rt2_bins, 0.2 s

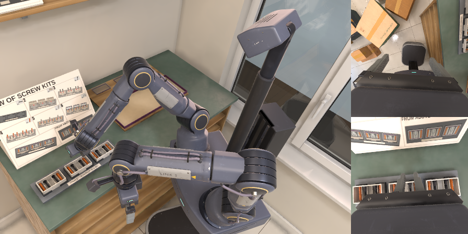R 541 -297 84, 21 -48 -85, -91 -41 0, 21. L 429 118 318, 0 0 -100, 0 -100 0, 110. Base. Camera 535 535 1135, -33 -62 -71, -93 34 13

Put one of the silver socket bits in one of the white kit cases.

0 99 105 128 135 132 127 205 128 128 128 128 128 128 0 128 128 128
